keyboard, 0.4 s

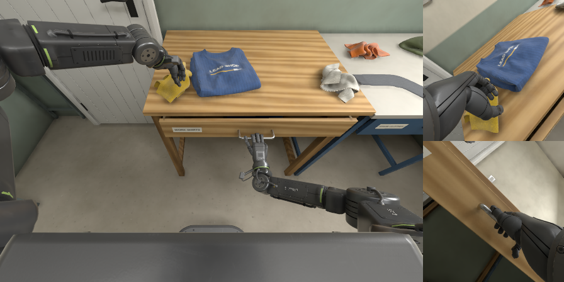R 186 637 392, 0 59 81, 1 -81 59, 0, tips 53 82 66, 20 70 89, 4 71 93, -11 70 90, -19 26 64. L -114 391 510, 17 98 -4, -23 0 -97, 20, tips 12 -23 104, 17 -56 105, 3 -56 105, -10 -56 102, -23 -57 92. Base. Head 0 57. Camera 639, 0 84 54, 100 0 0

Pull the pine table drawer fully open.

R> a1 s51
